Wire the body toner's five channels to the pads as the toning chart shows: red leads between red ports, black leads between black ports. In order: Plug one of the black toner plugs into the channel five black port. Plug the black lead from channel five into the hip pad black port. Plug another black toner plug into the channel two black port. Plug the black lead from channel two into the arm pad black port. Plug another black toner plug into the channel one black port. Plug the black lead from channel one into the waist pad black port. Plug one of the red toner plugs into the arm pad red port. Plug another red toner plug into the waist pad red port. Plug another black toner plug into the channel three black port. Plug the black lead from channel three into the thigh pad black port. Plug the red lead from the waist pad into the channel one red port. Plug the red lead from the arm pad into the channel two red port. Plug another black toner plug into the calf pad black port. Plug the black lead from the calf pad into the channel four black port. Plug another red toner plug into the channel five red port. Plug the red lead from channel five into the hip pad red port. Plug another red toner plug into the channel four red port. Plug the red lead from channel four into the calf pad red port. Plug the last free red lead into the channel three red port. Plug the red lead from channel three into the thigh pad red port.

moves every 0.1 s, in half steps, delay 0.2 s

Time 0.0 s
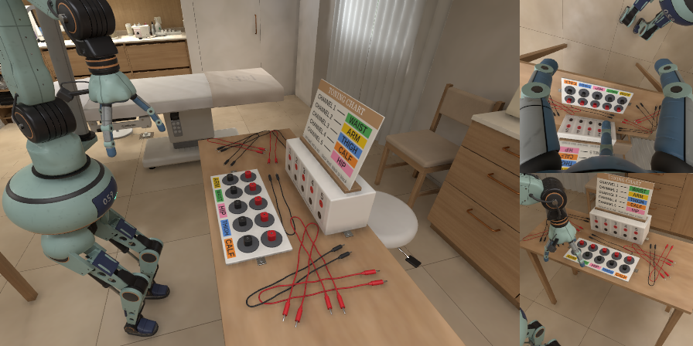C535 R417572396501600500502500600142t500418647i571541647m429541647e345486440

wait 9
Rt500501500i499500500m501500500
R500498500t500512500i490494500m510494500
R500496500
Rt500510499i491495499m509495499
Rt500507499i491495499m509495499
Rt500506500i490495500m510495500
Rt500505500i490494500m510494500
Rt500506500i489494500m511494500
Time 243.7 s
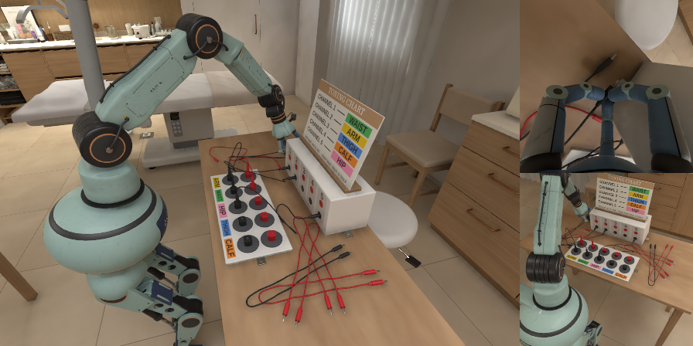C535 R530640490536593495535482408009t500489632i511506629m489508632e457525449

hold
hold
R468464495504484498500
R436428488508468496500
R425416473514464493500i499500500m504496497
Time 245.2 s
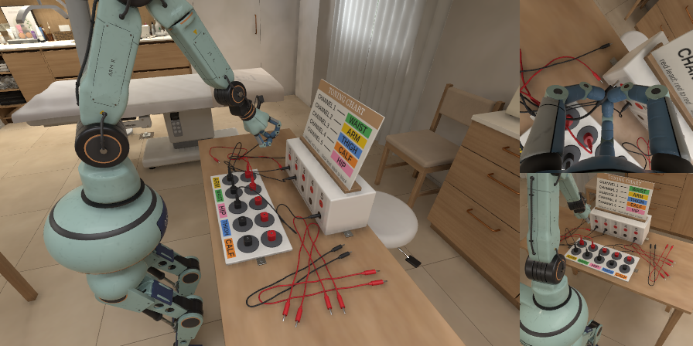C535 R509613465553576537559497420008t500489633i510506629m490508632e431494418

R522530397497508474500
R526542401489510476500t500504497m504496496
R527556407481510479500i499499500m505495496
R529568417477508481500
R535580433483508485500i499499499
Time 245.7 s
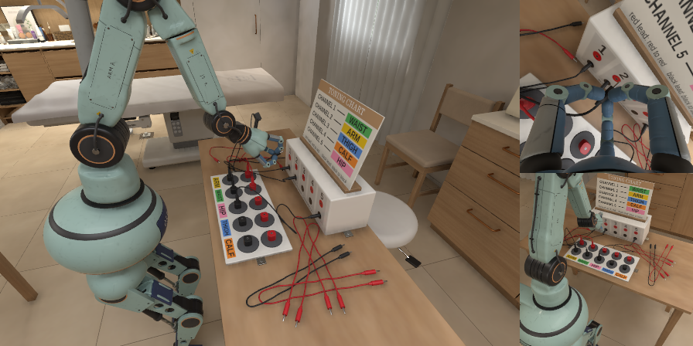C535 R515621439571564531552482417008t500489632i510506629m489508632e444500414

R538588453490508492500
R537580475494504494500
R530564491498502496500
R518540499500502498500
R508520500i501500502m504495497
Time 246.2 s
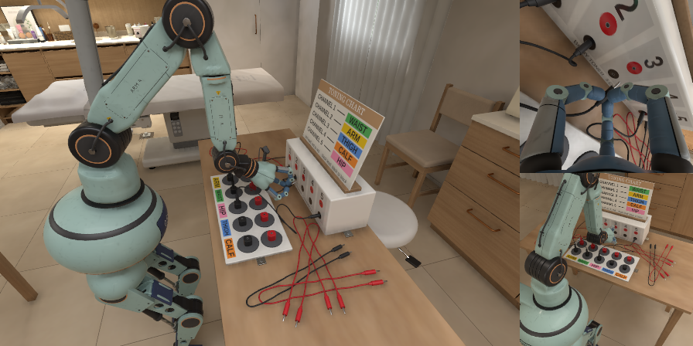C535 R524642425578559520546468417007t500489632i509505628m490508632e467519413

R504508500t500504498i501501502m504496497
hold
hold
R500500502m504495497
R502496512
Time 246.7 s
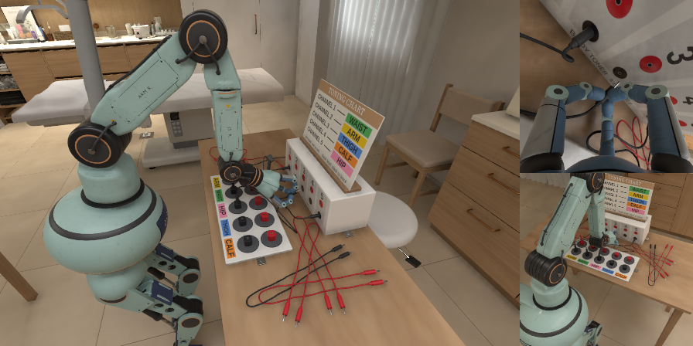C535 R526646424579559519545468417008t500489633i510506630m489508632e469522413

R505492520
R509498514
R512504502
R512506496
R508506496
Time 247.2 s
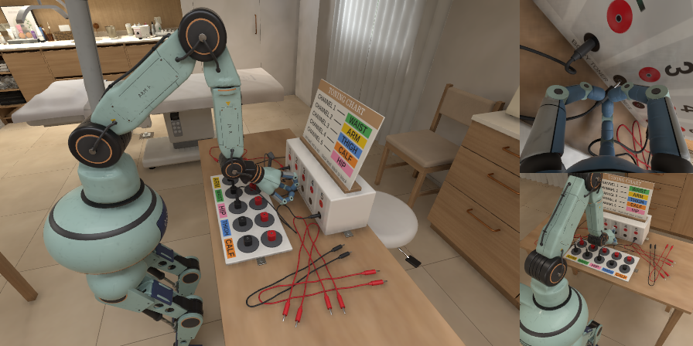C535 R528645427579559519545468417008t500489633i510506630m489508633e469522415

R506504498500500498500
R506498500
R504494500498498496500
R502492500496496492500
R502490502494494490500t500505497i499499499m505495496
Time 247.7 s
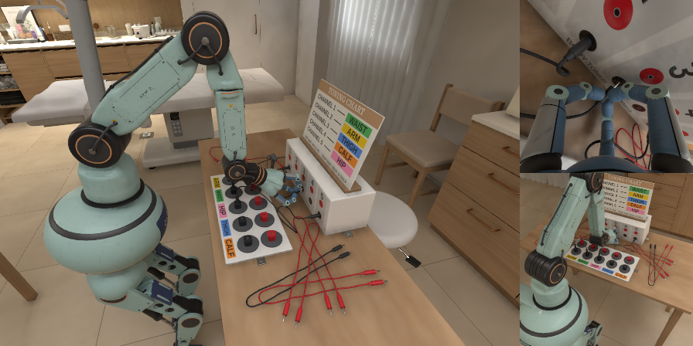C535 R529646427579558519545467417008t500489633i510506630m489508633e469523415

R504490502492494490500i498499499m506495496
R506488502492494490500t500506496m507495495
R508488502494494492500i498499499
R508490502
R510492502
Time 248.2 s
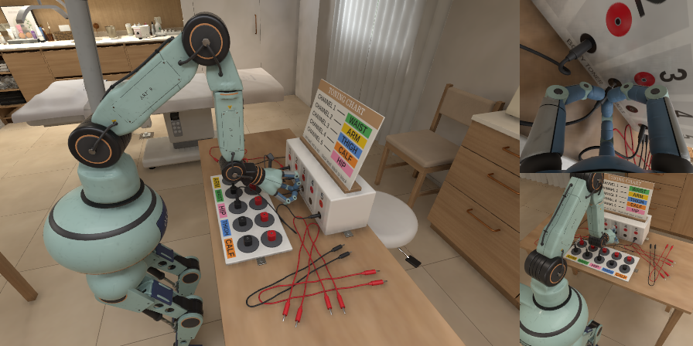C535 R529643427583553520546458421007t500489633i509505629m489508633e470524415

R508496502500500498500
R508502502
hold
hold
hold
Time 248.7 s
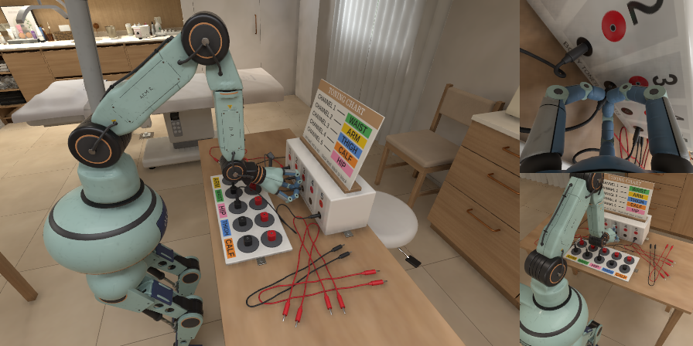C535 R531642427583552521546457422006t500489632i508505629m490509633e470524415

hold
R506500502t500510494i494497496m512489490
R508500502i493496494m512490490
Rt500503498i499499499m504496497
Rt500499500i503502501m499500500
Rt500496500i505503502m497502500
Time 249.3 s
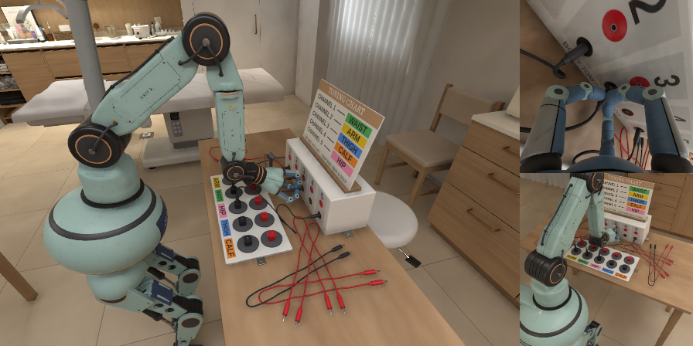C535 R531643428583552521546457422005t500489632i505503627m490509633e470524415

Rt500495500m496502500
R502500500
Rt500497500i502501501m499500500
Ri502501501
R498500500i502501501
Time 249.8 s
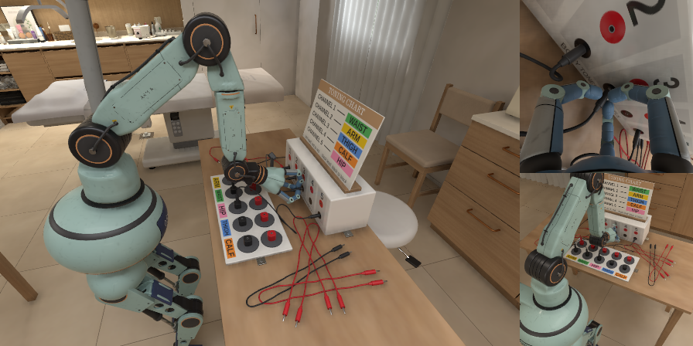C535 R532642428583551521546457422015t500483632i510506629m486511632e470524415

R482504495i502501501
R468506493
R476504495i502501502m499499500
R492502498i502501502
Ri502501502m499499500
Rt500505500i498498502m504497500
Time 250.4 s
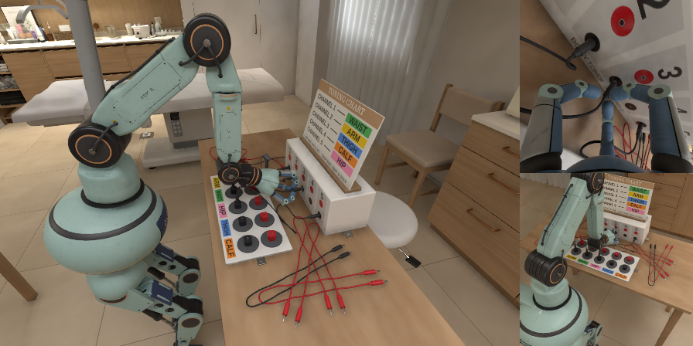C535 R527643427583551521546457422017t500483632i513508631m486510632e470524415

Rm504497500
Rt500505500i496498500m504497500
Rt500504500i495498500m504497500
Rt500504500i496498500m504497500
Rt500502500i501500500m500499500
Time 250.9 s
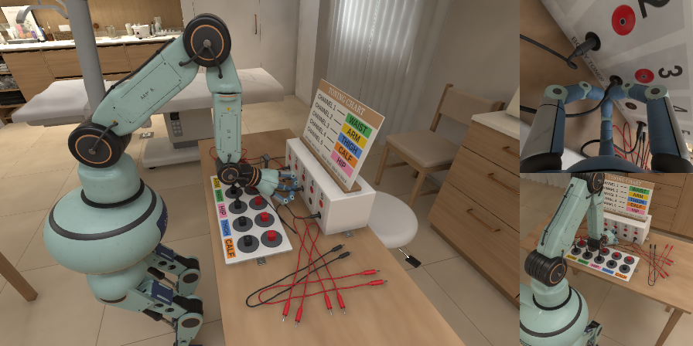C535 R527643427583551521546457422007t500489632i510506633m490506633e470524415

Rt500507495i490494492m511494492
Rt500515489i480489482m520489482
Rt500515488i479488481m521488480
R506502502t500513490i483491486m518490484
R512500504t500513490m518489484
R518498505t500514489i485491488m519489483
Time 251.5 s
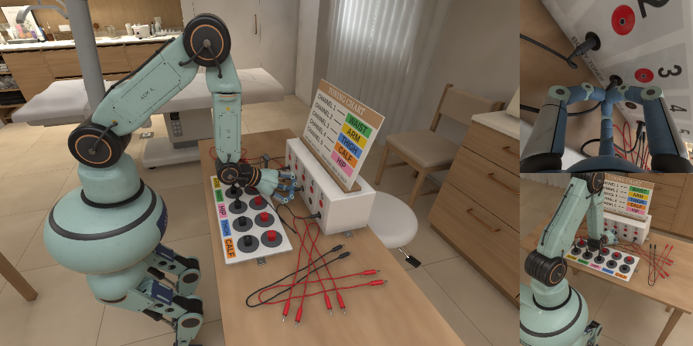C535 R527643427583551521546457422001t500491632i505503629m491506633e470524415

R524498507m520488482
R528498507t500515488i484491487
R530500507m521488481
R528502507t500516487i483490485m521488480
R524502507m522487479
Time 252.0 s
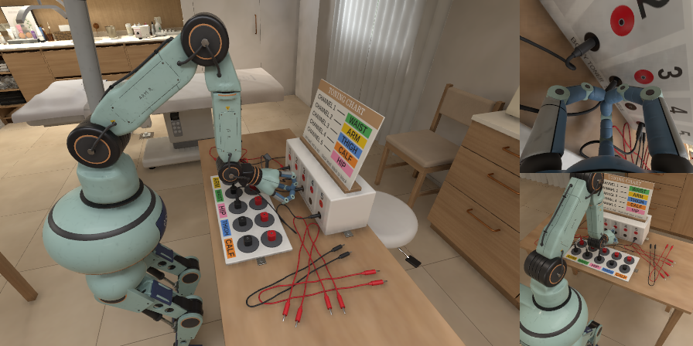C535 R528643427583552521546457422001t500490632i505503629m491505633e470524415

hold
R522504507t500518486i482490484m523487478
R510502504
R500502502
Rt500512490i488493489m517490484
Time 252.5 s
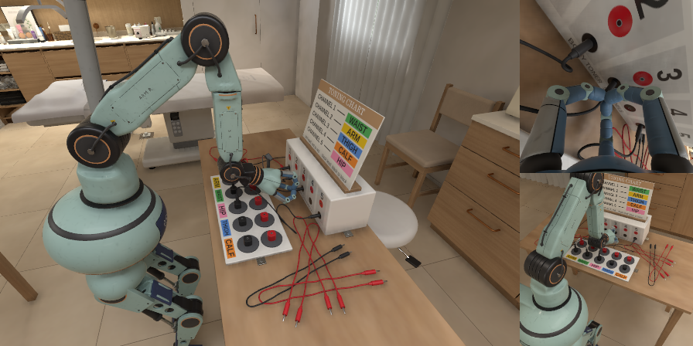C535 R528643427583552521546457422001t500491632i505503629m491505633e470524415

R506502502t500500497i500500499m504497495
Rt500492500i510505503m494503499
Rt500491501i512507504m493504500
R496494500t500491502i512507505m492505502
R486484497t500497500i507504503m496503501
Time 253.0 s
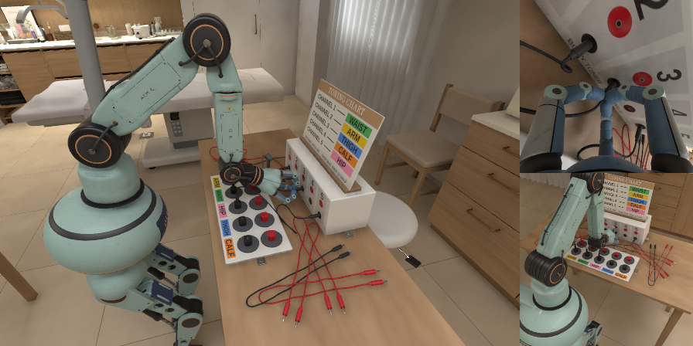C535 R529643427583551521546457422012t500484632i511506630m487507631e470524415

R484482495i501501501m499501501
R490488498t500501500
R496494500
hold
hold
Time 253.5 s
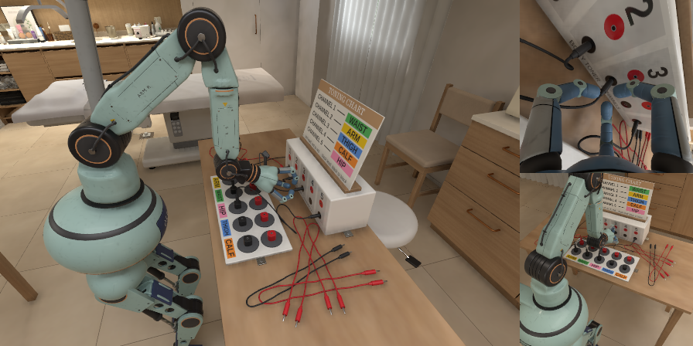C535 R526640427583551521546457422021t500482633i516509633m484510633e468521414

hold
R490488496
R480474495500500502500
R474454501495496514500
R470438511493494526500
R465432535501494530500
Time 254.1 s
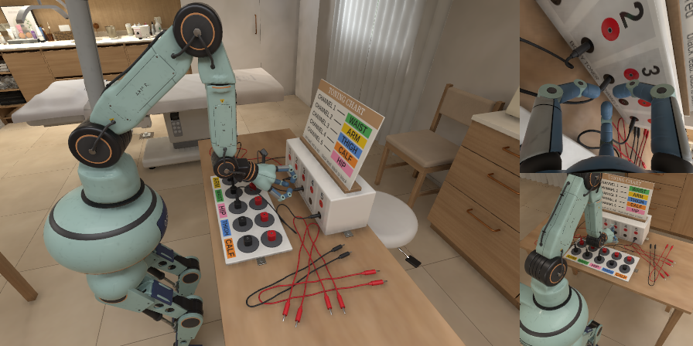C535 R523636426582553521547458422021t500482633i516509633m484510633e461513414

R466436561511496530500
R471450585519500529500
R476468599523504529500
R478480605517504531500
R480486607509500530500
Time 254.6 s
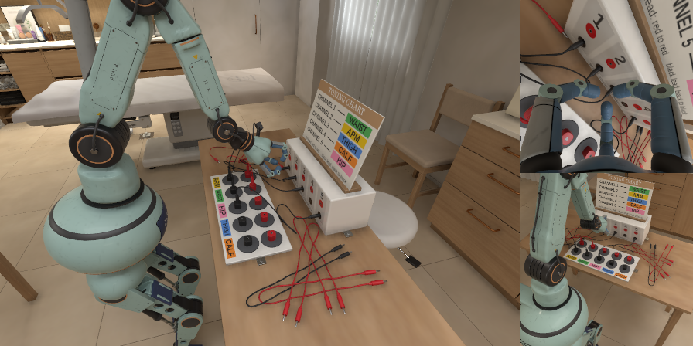C535 R514620442565570528558478421021t500482633i516509633m484510633e438497416

R486496610501502530500
R492504608495504528500
R497510584493502522500
R504510548492504512500
R507510532492506506500
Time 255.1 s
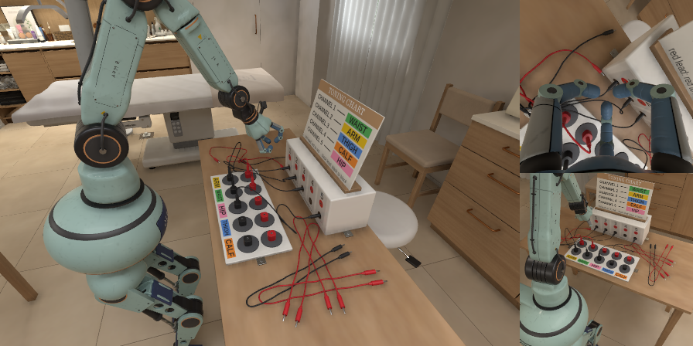C535 R510619470545584529558497419021t500482633i516509633m484510633e437498424

R507510530492506504500
R509508530492506506500
R511508530492506506500
R519516539490510508500
R534530553482520509500
